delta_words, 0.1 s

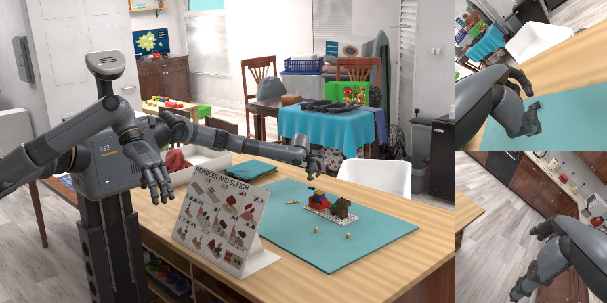R -225 453 1151, 0 100 0, 63 0 -78, 96, tips 17 -13 122, 29 106 123, 6 107 125, -18 107 121. L 329 785 1998, -1 100 0, -52 -1 -85, 11, tips 17 -26 107, 26 -65 108, 6 -44 74, -13 -40 66. Base. Camera 862, -2 30 95, 100 8 0

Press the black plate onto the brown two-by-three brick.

R right 0t500500500 L left 7 down 21 away 28 ccw 3 open 4t500502501i500497501m500500501r500500500 B500500500
